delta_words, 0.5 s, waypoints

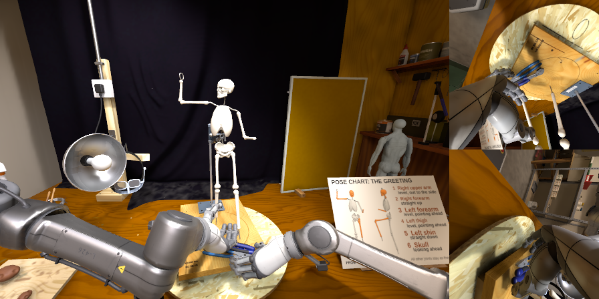R 73 468 455, -44 53 73, -76 21 -61, 79, tips 11 3 133, 24 98 135, -1 98 135, -13 97 132. L -7 331 465, 32 -5 95, -33 -94 7, 56, tips 13 -15 134, 25 -87 136, 6 -87 135, -12 -88 132. Base. Head 0 15. Camera 542, 0 26 97, 100 0 0

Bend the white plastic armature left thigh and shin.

R right 2 down 19 away 3 tipright 4 open 2t500500500i500500500m521503502r502503500 L right 1 up 3 away 28 tipaway 17 cw 15 tipleft 24t500500500i500500500m500500500r500500500 B500500500
